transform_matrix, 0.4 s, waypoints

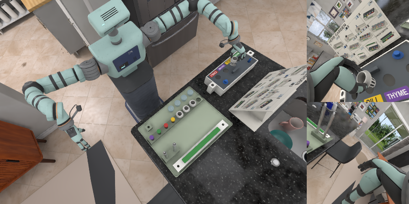R 415 -439 1189, 0 0 -100, 98 -18 1, 81, tips 13 -10 103, 18 89 104, 3 90 105. L 511 543 1082, 0 0 -100, -94 -35 0, 28, tips 12 -18 104, 21 -58 106, 6 -58 105. Base. Camera 795 -179 1904, -41 15 -90, 59 80 -13
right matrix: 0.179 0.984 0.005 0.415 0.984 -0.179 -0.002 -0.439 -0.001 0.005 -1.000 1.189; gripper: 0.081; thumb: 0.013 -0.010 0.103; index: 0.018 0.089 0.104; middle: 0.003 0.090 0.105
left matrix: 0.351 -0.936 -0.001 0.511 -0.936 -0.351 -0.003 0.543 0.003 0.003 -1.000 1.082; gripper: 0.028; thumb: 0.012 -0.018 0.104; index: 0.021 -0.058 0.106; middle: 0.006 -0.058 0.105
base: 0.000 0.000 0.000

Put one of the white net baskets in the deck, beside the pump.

right matrix: 0.179 0.984 0.005 0.415 0.984 -0.179 -0.001 -0.438 0.000 0.005 -1.000 1.189
left matrix: 0.463 -0.886 0.004 0.503 -0.886 -0.463 0.000 0.646 0.002 -0.003 -1.000 1.073; gripper: 0.013; thumb: 0.014 -0.029 0.102; index: 0.019 -0.050 0.104; middle: 0.006 -0.056 0.104
